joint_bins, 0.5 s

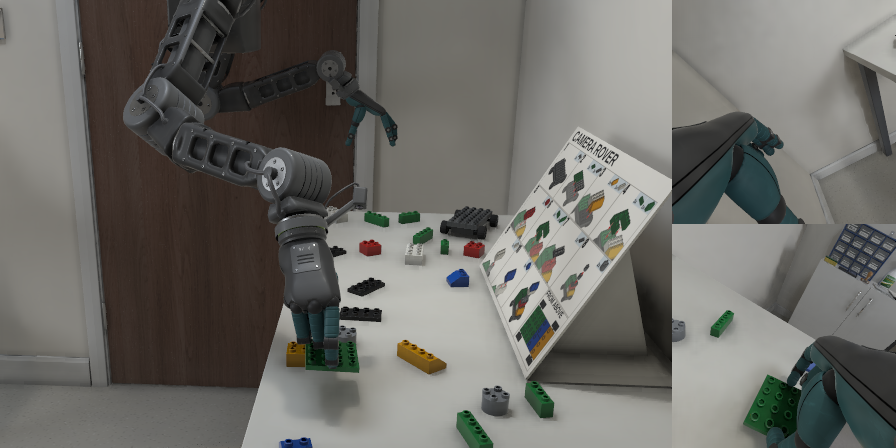R joints -25 34 52 76 20 -55 51, 204 -837 52, 16 1 -99, -1 -100 -1, 35, tips 15 13 113, 15 81 115, 6 45 63, -10 43 56. L joints -27 11 -4 139 1 -74 11, 360 231 120, 1 0 -100, -100 0 -1, 96, tips 15 12 123, 21 -106 124, 4 -106 125, -13 -107 122. Torso joints 384. Base. Camera 158 -1616 449, 6 96 -29, 100 -6 1

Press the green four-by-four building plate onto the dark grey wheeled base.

115 103 106 196 112 108 141 53 128 127 128 128 129 128 128 128 130 128 127 129 128 128 128 128 128 128 128 255 128 128 128 128 128 128 128 128 128 128 128 128 128 128 128 128
